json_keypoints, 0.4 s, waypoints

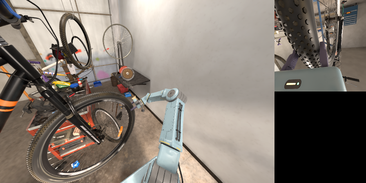R 582 -134 936, 13 91 -39, -99 12 -4, 55. Base. Camera 16 138 1544, 72 -43 -55, -51 -86 0
{"arm": {"points": [566.1, -243.8, 982.5, 618.9, -139.1, 936.9, 544.2, -129.8, 934.1]}, "base": [0.0, 0.0, 0.000]}

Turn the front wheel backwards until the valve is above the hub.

{"arm": {"points": [569.6, -182.7, 1099.9, 617.1, -91.9, 1029.5, 552.4, -87.8, 1021.5]}, "base": [0.1, -0.1, 0.000]}
